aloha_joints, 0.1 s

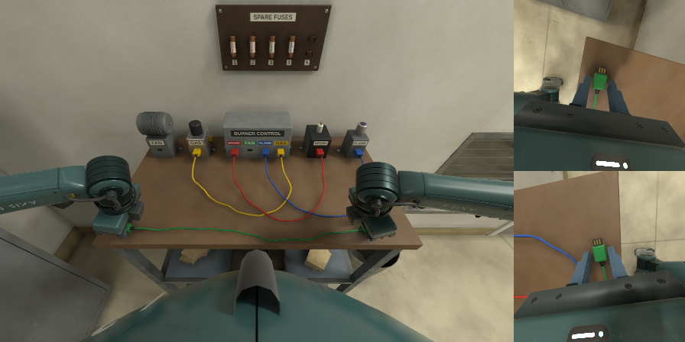R joints 72 58 -92 128 -121 99 -25, 356 -277 19, 11 -34 -93, -99 -13 -7, 31. L joints 79 67 -99 126 -118 93 -27, 358 331 22, 6 34 -94, 100 0 6, 31. Torso joints 405. Base. Head 0 46. Camera 110 0 474, 70 0 -72, 0 -100 0
[1.373, 1.163, -1.725, 2.195, -2.056, 1.630, -0.473, 0.28, 1.251, 1.013, -1.614, 2.236, -2.117, 1.727, -0.438, 0.28, 0.405, 0.000, 0.000, 0.000, 0.000, 0.798]

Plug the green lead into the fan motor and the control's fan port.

[1.401, 1.161, -1.769, 2.186, -2.059, 1.606, -0.470, 0.28, 1.244, 1.018, -1.619, 2.231, -2.129, 1.715, -0.443, 0.28, 0.404, 0.000, 0.000, 0.000, -0.001, 0.797]
